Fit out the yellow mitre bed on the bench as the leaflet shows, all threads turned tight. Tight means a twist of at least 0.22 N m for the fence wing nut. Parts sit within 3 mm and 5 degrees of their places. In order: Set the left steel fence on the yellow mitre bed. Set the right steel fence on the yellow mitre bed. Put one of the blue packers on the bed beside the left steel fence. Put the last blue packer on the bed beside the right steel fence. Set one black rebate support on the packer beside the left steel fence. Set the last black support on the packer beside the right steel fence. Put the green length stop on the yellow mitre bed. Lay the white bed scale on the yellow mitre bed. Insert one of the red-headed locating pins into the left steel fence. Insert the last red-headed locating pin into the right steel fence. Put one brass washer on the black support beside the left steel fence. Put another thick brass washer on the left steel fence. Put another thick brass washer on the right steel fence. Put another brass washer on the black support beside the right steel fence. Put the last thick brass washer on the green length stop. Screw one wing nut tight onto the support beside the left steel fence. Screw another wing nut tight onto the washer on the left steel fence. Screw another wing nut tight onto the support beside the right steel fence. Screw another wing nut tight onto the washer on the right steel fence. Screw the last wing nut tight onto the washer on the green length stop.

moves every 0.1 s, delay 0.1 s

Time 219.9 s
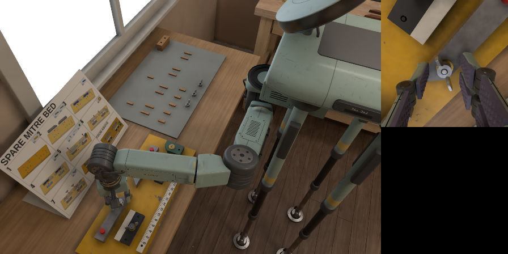C552 R443733364500600500403500476039e533680363

R500500500500534500500
R500500499500541500500
R500501499500545500500
R502501499500546500500
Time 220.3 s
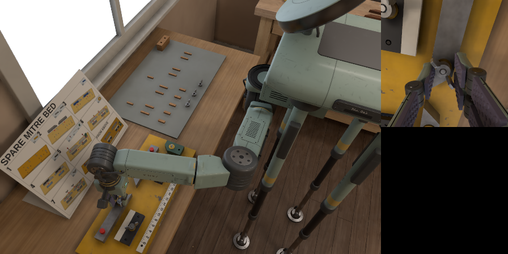C552 R443733364500600500404500529021e533681363

R500500500500544500500
R500500500500538500500
R500500500500529500500
R500500500500522500500
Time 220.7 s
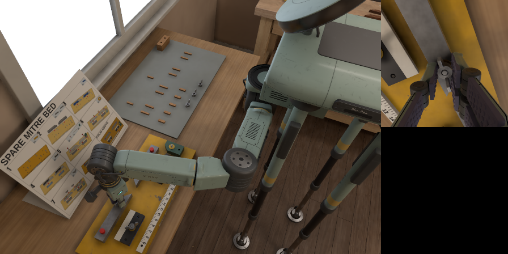C552 R443733364500600500438500578016e533683363

R500500500500516500500
hold
R501500499500504500500
hold
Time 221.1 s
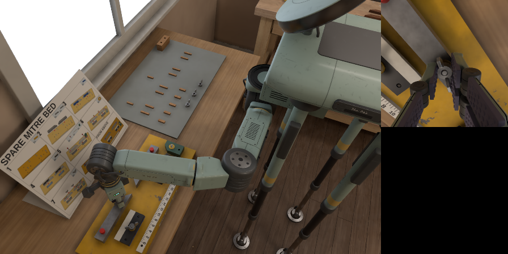C552 R443733364500600500452500588016e532683363

hold
R501500499500501500516
hold
hold
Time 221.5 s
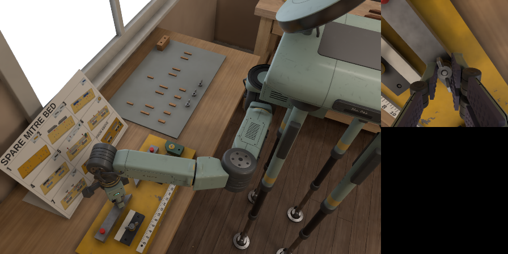C552 R443733363500600500453500588018e532683363

hold
hold
hold
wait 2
R500490501
